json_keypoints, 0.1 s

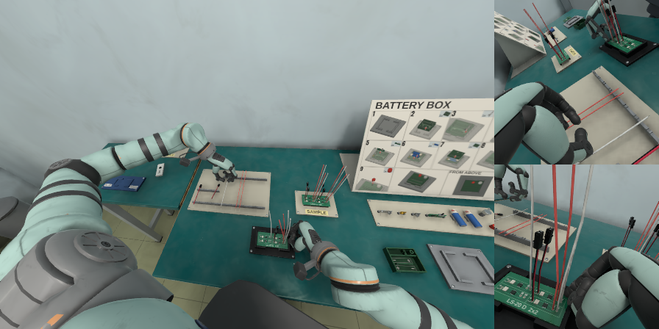R 342 53 25, -9 54 -84, 96 28 8, 0, tips 18 37 68, 14 42 105, 5 37 63. L 413 306 57, -24 -10 -96, -39 92 0, 2, tips 14 -29 90, 15 -49 92, 6 -37 62. Base. Head 29 39. Camera 163 42 532, 55 37 -75, 47 -88 -9
{"right": {"points": [352.8, -12.5, 125.6, 332.3, 49.9, 24.6, 351.4, 55.4, 26.1], "thumb": [17.7, 36.7, 67.7], "index": [14.2, 41.7, 105.1], "middle": [5.0, 36.8, 62.8]}, "left": {"points": [441.6, 318.7, 172.8, 408.3, 316.4, 57.1, 416.8, 296.5, 57.1], "thumb": [14.1, -28.9, 90.5], "index": [15.1, -49.3, 92.0], "middle": [5.7, -36.8, 61.8]}, "base": [0.0, 0.0, 0.000], "head": [0.498, 0.681]}

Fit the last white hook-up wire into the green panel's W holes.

{"right": {"points": [354.0, -12.0, 123.8, 333.6, 50.2, 22.7, 352.7, 55.7, 24.2], "thumb": [17.9, 37.6, 68.1], "index": [12.2, 52.5, 107.0], "middle": [4.9, 36.8, 62.7]}, "left": {"points": [441.2, 322.1, 164.6, 407.9, 319.5, 48.9, 416.2, 300.0, 48.9], "thumb": [14.1, -29.7, 90.5], "index": [14.8, -49.2, 91.9], "middle": [5.7, -37.0, 61.9]}}
